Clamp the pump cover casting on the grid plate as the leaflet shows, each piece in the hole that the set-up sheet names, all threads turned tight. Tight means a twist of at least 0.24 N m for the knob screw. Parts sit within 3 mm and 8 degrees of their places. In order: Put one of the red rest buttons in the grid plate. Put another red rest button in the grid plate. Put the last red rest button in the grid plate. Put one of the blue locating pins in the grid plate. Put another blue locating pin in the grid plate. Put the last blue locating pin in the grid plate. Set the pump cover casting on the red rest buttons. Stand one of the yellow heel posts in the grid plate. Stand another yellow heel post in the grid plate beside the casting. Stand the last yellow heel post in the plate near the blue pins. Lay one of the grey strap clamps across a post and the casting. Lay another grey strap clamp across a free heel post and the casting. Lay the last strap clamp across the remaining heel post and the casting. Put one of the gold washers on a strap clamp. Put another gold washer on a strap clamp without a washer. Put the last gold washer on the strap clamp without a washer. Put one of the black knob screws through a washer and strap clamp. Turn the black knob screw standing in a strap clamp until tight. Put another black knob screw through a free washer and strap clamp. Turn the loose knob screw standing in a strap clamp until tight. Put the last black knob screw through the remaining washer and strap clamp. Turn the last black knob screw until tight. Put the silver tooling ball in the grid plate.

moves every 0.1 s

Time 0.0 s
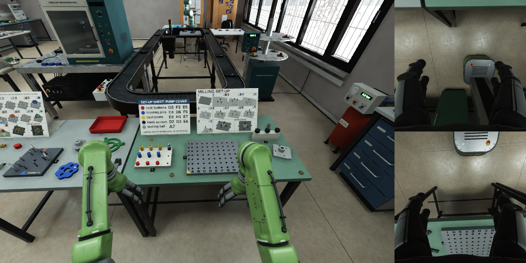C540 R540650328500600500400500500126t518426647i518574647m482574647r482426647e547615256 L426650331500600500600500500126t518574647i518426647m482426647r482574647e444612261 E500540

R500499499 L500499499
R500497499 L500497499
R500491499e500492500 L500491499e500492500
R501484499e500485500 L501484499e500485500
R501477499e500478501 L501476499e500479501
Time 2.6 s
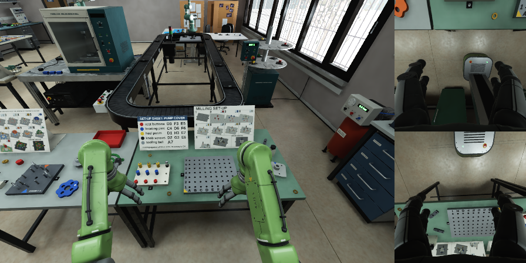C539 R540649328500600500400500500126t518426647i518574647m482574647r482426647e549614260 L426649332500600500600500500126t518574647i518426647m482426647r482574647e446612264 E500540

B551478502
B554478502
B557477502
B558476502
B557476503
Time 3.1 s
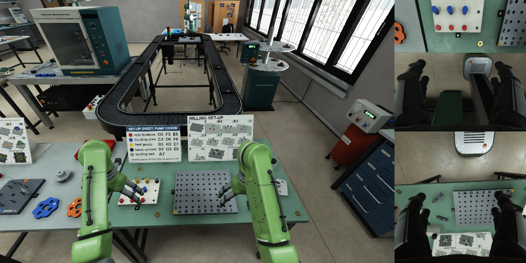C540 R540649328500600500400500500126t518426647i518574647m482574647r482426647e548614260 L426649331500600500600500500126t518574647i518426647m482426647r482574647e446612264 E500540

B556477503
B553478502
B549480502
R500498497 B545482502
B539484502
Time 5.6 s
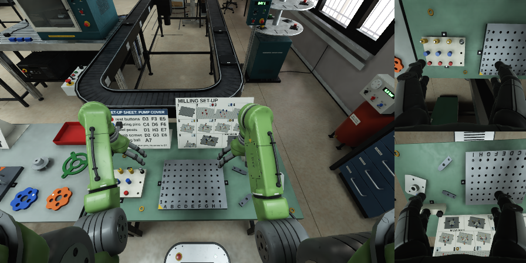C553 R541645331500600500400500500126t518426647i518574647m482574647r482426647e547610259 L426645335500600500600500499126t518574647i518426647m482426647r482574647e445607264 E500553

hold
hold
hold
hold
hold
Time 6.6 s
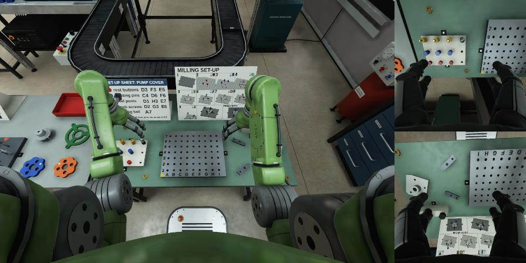C560 R546647333500600500400500501123t518430647i518570647m482570647r482430647e549612261 L426645336500600498600500497123t518570647i518430647m482430647r482570647e445606266 E500560

R540534502t500509499i500489499m500489499r500511499e507517499 L498508495498503500500t500491500i500511500m500511500r500489500
R541534502t500506500i500489500m500489500r500511500 L497508495498504500500t500494500i500511500m500511500r500489500
R541534502t500505500i500489500m500489500r500511500 L496511492497505501500t500495500i500511500m500511500r500489500
R539532502t500505500i500488500m500488500r500512500 L494514491496506501500t500495500i500511500m500511500r500489500
R531526501t500506500i500489500m500489500r500511500 L494516490496507501500t500493500i500511500m500511500r500489500
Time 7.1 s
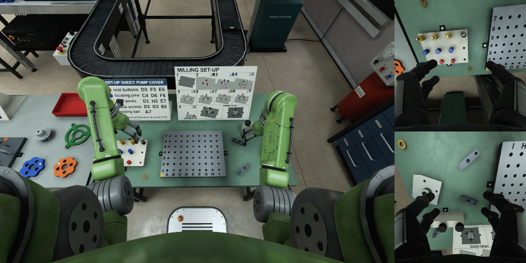C560 R569667335499600499400499501090t518444647i518550647m482550647r482450647e552621262 L423651332499600493599500488090t518556647i518450647m482450647r482550647e444609266 E500560

R521518500t500508500i500489500m500489500r500511500 L494517490496507501500t500492500i500511500m500511500r500489500
R511508500t500509500i500488500m500488500r500512500 L494517490495506501500t500492500i500512500m500512500r500488500
R503502499t500509500i500488500m500488500r500512500 L494516491495506501500t500491500i500512500m500512500r500488500
Rt500509500i500488500m500488500r500512500 L493516491496507501500t500491500i500512500m500512500r500488500
Rt500509500i500488500m500488500r500512500 L493516490496507501500t500491500i500512500m500512500r500488500e500506498
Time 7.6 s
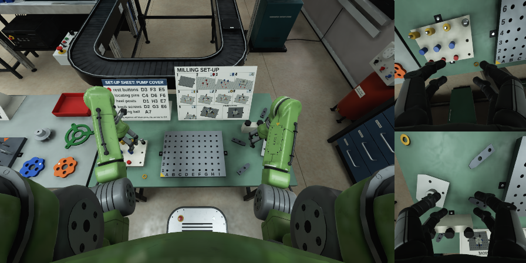C560 R574672335500600500400500501060t518457647i518533647m482533647r482467647e553623262 L420660328496599484597500475061t518543647i518466647m482466647r482534647e444614265 E500560

Rt500511500i500495500m500495500r500505500 L494517490496506501500t500490500i500505500m500505500r500495500e501503497
Rt500512500i500495500m500495500r500505500 L494517490496506501500t500488500i500506500m500506500r500494500e501504497
Rt500512500 L494517490496507502500t500488500i500504500m500504500r500496500e501505497
Rt500505498i500488497m500488497r500512497 L494516490496507502500t500497499i500506499m500506499r500494499e501504497
Rt500502500i500499500m500499500r500501500 L495517491496507502500t500490497i500518495m500518495r500482495e501504497
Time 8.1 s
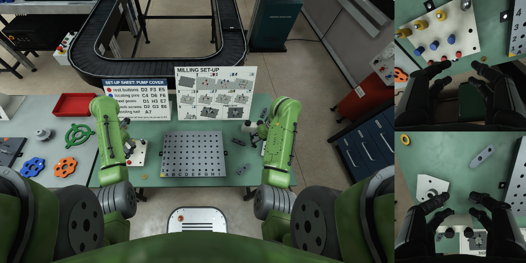C560 R574672335500600500400500501035t518473646i518524646m482524646r482476647e553623262 L416670323491597477593500464036t518528647i518476647m482476647r482524647e444616263 E500560

Rt500502500 L495517491497506502500t500496500i500501500m500501500r500499500
L495517491497506502500t500491498i500509497m500509497r500491497
L495517492497506501500t500500501i500492502m500492502r500508502
L495517492497506502500
L495517492497505502500
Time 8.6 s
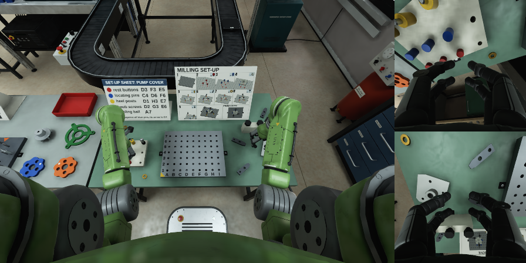C560 R574672335500600500400500501033t518475646i518525647m482525647r482475647e553623262 L413679318486595472588500453026t518522646i518480646m482480646r482520646e445620262 E500560

L497515494498503501500
L498511497499502501500
L499510498
L499510498
L500511498500501500500
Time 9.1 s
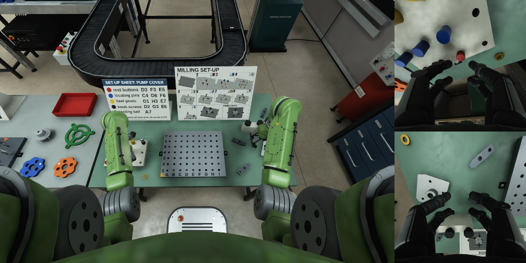C560 R574672335500600500400500501033t518475646i518525647m482525647r482475647e553623262 L412686317483594471587500450030t518523646i518477646m482477646r482523646e445623262 E500560

L500510498
L500508498
L500505499
L500504499
L500504499
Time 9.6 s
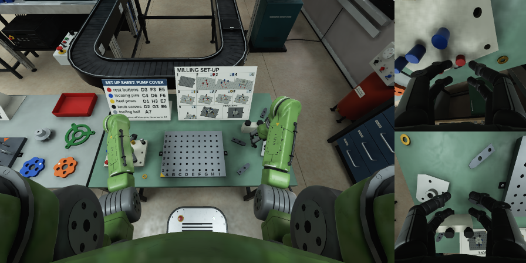C560 R574672335500600500400500501033t518475646i518525647m482525647r482475647e553623262 L412690317483594471586500450030t518523646i518477646m482477646r482523646e445625261 E500560

L500505499
L500504499
L500502499
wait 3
Lt500498500i500502500m500502500r500498500
Lt500496500i500504500m500505500r500495500
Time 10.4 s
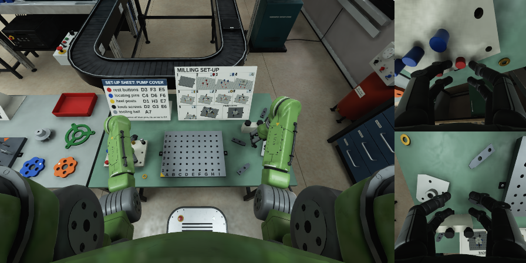C560 R574672335500600500400500501033t518475646i518525647m482525647r482475647e553623262 L412692317483594471586500450029t518523646i518477646m482477646r482523646e445625262 E500560

hold
Lt500496500i500504500m500505500r500495500
Lt500496500i500504500m500505500r500495500
Lt500496500i500504500
Lt500496500i500504500m500505500r500495500
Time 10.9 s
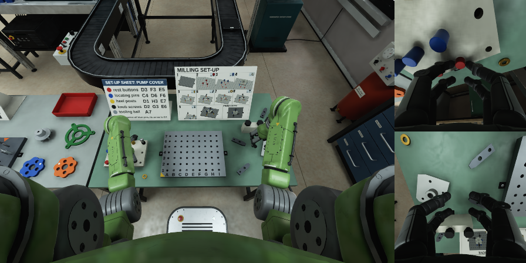C560 R574672335500600500400500501033t518475646i518525647m482525647r482475647e553623262 L412692317483594471586500450019t518517646i518482646m482484646r482516646e445625261 E500560

Lt500501500i500499500m500505500r500495500
Li500499500m500505500r500495500
Lm500505500r500495500
Lm500505500r500495500
Lm500505500r500495500
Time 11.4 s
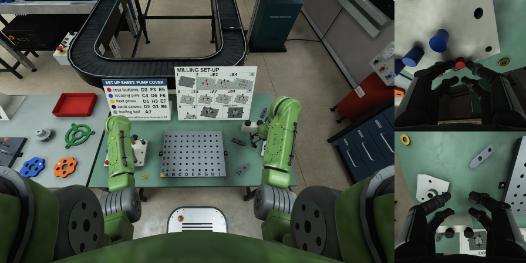C560 R574672335500600500400500501033t518475646i518525647m482525647r482475647e553623262 L412692317483594471586500450019t518517646i518482646m482491647r482509647e445625261 E500560

Lm500505500r500495500
Lt500496499i500506498m500506497r500494497
Lt500490497i500514495m500513493r500487493
Lt500485494i500520492m500519489r500481489
L500498499t500489496i500516494m500515492r500485492
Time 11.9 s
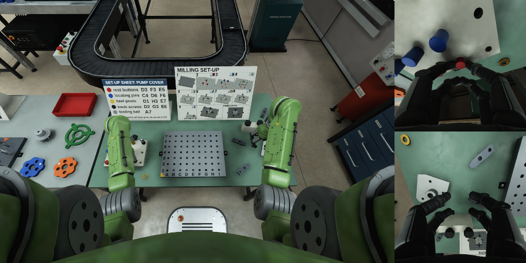C560 R574672335500600500400500501033t518475646i518525647m482525647r482475647e553623262 L412692317483594471586500450015t518515646i518484645m482495646r482505646e445625261 E500560

L500490499t500493498i500509497m500509496r500491496
L500480499t500495498i500507498m500507497r500493497
L500475499
L500476499i500509497m500508496r500492496
L500485499t500492497i500511496m500511495r500489495
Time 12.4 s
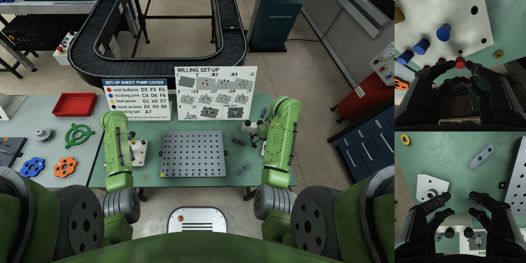C560 R574672335500600500400500501033t518475646i518525647m482525647r482475647e553623262 L412683316483594471586500449016t518516646i518484646m482494646r482506646e445622261 E500560

Lt500494498i500509497m500509496r500491496
Li500508498m500507497r500493497
hold
hold
B496506500
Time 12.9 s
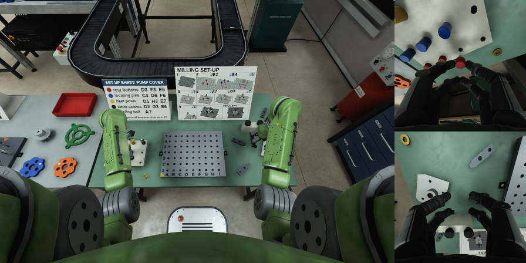C560 R574672335500600500400500501033t518475646i518525647m482525647r482475647e553623262 L412681316483594471586500450016t518516646i518484646m482494646r482506646e445621261 E500560

B491513500
B488516500
R496497496 B493510500
hold
hold
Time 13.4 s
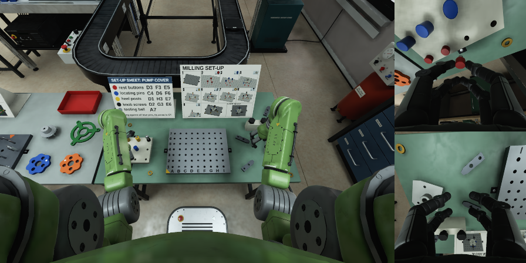C559 R576671336501600501400501501033t518475646i518525647m482525647r482475647e556623264 L413682317484594471586500450016t518516646i518484646m482494646r482506646e448621263 E500560

hold
hold
hold
hold
hold
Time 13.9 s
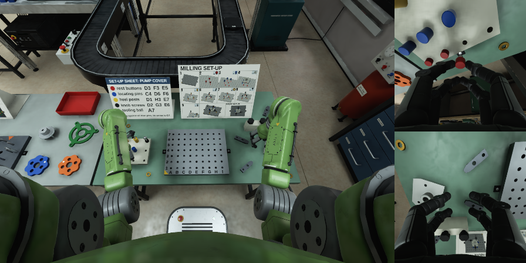C560 R574672335500600500400500501033t518475646i518525647m482525647r482475647e552623261 L411681316483594470586500450016t518515646i518484646m482494646r482506646e444621260 E500560

hold
hold
hold
L515498502500507500500
L529497504500515500500
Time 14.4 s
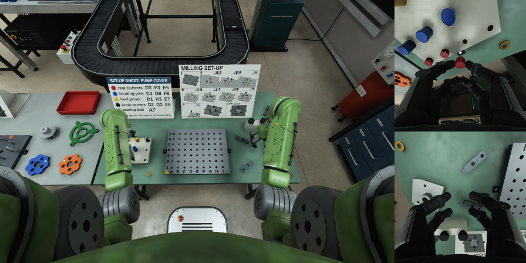C560 R575672335500600500400500501033t518475646i518525647m482525647r482475647e553623262 L413681317483594471586500449016t518515646i518484646m482494646r482506646e446621260 E500560

L545496506500523500500
L556496508500529500500t500494498i500511496m500510496r500490496
L562496509500533500500t500492498i500513495m500512495r500488495
L564496510500534499500t500491497i500515494m500513494r500487494
Re500499501 L564496511500533499500t500489495i500516493m500515492r500485492e508505500
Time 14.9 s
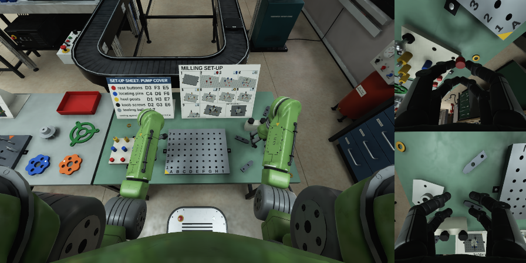C560 R574672335500600500400500501033t518475646i518525647m482525647r482475647e553623263 L443679322469594485546501411015t518515647i518484646m482494646r482506646e451621256 E500560

L564496511500533499500t500488495i500518492m500517491r500483491
L563495510500534499500t500487494m500518490r500482490
L563496509499534499500i500519492
L562499509499533499500
L558503510500531499500
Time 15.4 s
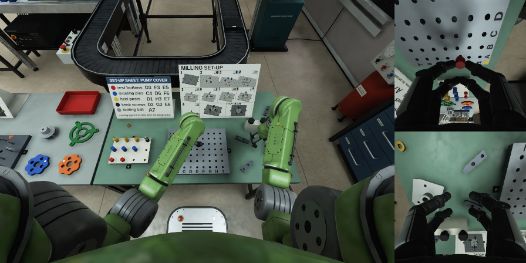C560 R574671335500600500400500501033t518475646i518525647m482525647r482475647e553622262 L476677328465594505486500401014t518515646i518485646m482495646r482505646e458623259 E500560

L541513506500522499500
L521521503500511499500
L507521501500504498500
L501515500
L498507499
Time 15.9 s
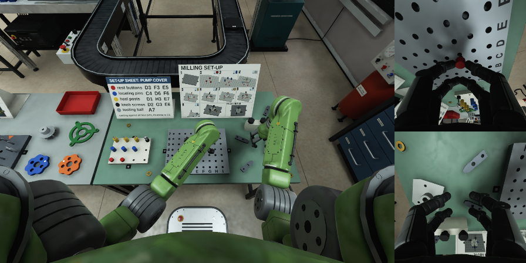C560 R574671335500600500400500501033t518475646i518525647m482525647r482475647e553622262 L488686330467594511465499406014t518515646i518485646m482495646r482505646e461626261 E500560

Lt500490496i500516493m500515492r500485492
Lt500494498i500510496m500509496r500491496
Lt500496498i500508497m500507497r500493497
Lt500495498
hold
hold
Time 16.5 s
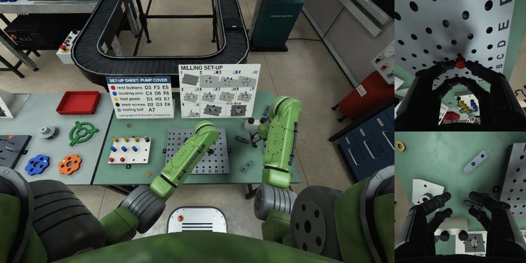C560 R574671335500600500400500501033t518475646i518525647m482525647r482475647e553622262 L488686330468594512465500406016t518516646i518484646m482494646r482506646e461626261 E500560

hold
hold
L499499498
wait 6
L500500501
L500502502
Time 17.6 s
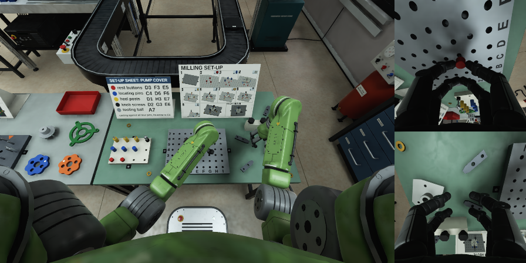C560 R574671335500600500400500501033t518475646i518525647m482525647r482475647e553622262 L488686330468594512465500406016t518516646i518484646m482494646r482506646e461626261 E500560

L500503502
L500503500
L500503499
L499503499
L499502499
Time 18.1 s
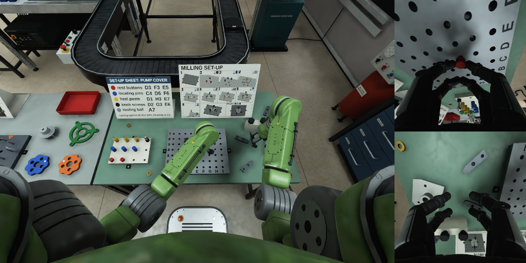C560 R574671335500600500400500501033t518475646i518525647m482525647r482475647e553622262 L488688331468594512465500406016t518516646i518484646m482494646r482506646e461627262 E500560

hold
hold
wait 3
L499502499
L499504499
L500505499
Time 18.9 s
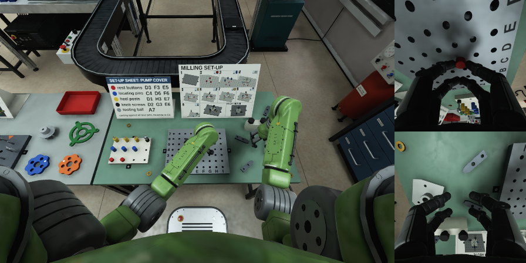C560 R574671335500600500400500501033t518475646i518525647m482525647r482475647e553622262 L488690331468594512465500406016t518516646i518484646m482494646r482506646e461627262 E500560

L500505499
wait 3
L499500499t500497499i500504499m500504498r500496498
Lt500501500i500501500m500501500r500499500
Li500499500m500499500r500501500
Lt500502500i500498500m500498500r500502500
Lt500502500i500497500m500498500r500502500
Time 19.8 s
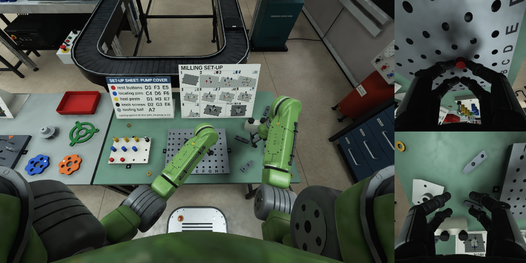C560 R574671335500600500400500501033t518475646i518525647m482525647r482475647e553622262 L488691331468594512465500406019t518518646i518483646m482492646r482508646e461627262 E500560

Lt500503500i500497500m500497500r500503500
Lt500509500i500490500m500487500r500513500
Lt500511500i500489500m500486500r500514500
L500499499t500510500i500489500m500488500r500512500
L500497499t500507500i500492500
L499489499t500500501i500497500r500503500
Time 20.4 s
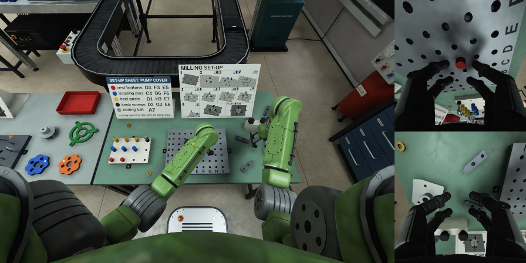C560 R574671335500600500400500501033t518475646i518525647m482525647r482475647e553622262 L488691331468594512465500406043t518530646i518471646m482478646r482522646e461627262 E500560

L499482499t500495500i500503500
L499478499t500493500i500507500m500499500
L499478499i500506501
L500486499
L499495499
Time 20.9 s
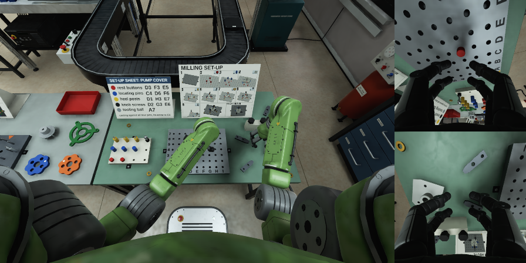C560 R574671335500600500400500501033t518475646i518525647m482525647r482475647e553622262 L488681331468594512465500406033t518524646i518476647m482477646r482523646e461624262 E500560

Li500501500
hold
hold
L500500499
L502502498499501499500
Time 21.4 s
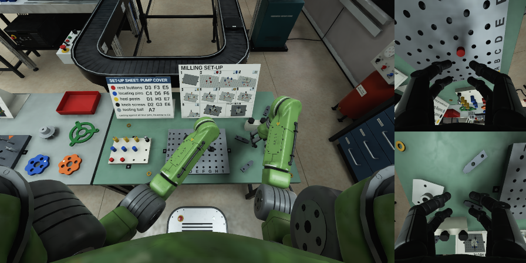C560 R574671335500600500400500501033t518475646i518525647m482525647r482475647e553622262 L488681331468594512465500406032t518524646i518476647m482477646r482523646e461624262 E500560

L504505496498503496500
L507508495497504494500
L509510494496505492500
L512511494495506490500
L515512492494507487500
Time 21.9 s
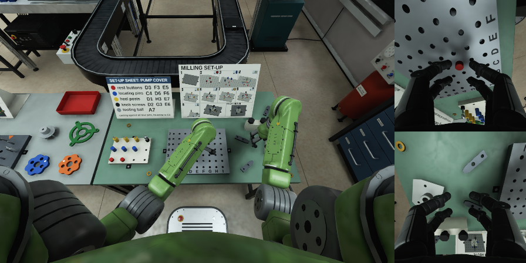C560 R574671335500600500400500501033t518475646i518525647m482525647r482475647e553622262 L494687328482598507457498410032t518524646i518476647m482477646r482523646e460626261 E500560

L519513491494509485500
L521513491495510483500
L524511491496510480500e494501495
L527509492497510477500e493500495
L530505493498510475500e493501494
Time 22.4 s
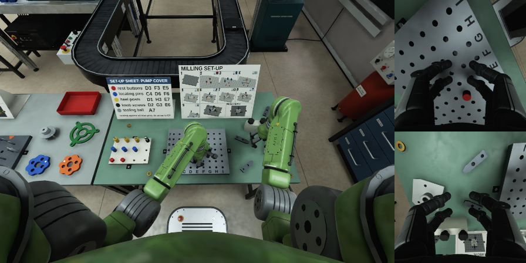C560 R574672335500600500400500501033t518475646i518525647m482525647r482475647e553623262 L506693324513599499443507418032t518524646i518476647m482477646r482522645e457628259 E500560

L532503494500509473500r500501501e493504493
L534500497503507471500r500504503e492505491
L534495502506505469500r500507504e492504490
L533487507509503468500r500509505e492504489
L529479514512499467500r500508504e492504489
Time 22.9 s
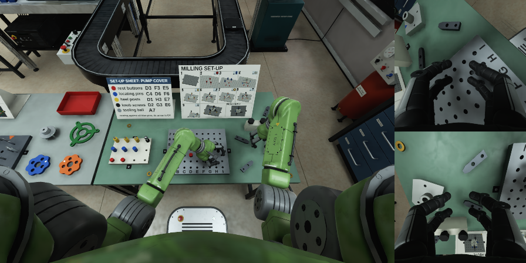C560 R574672335500600500400500501033t518475646i518525647m482525647r482475647e553623262 L527688325565576503448546428032t518524646i518476647m482476646r482525648e454629255 E500560

L522471520515494467500r500502501e493503488
L513465527518488468500r500498499e493502486
Re500504501 L501463535518482471500e493502486
L487465541517476474500e494503487
L472472545515471479500r500499499e495502485
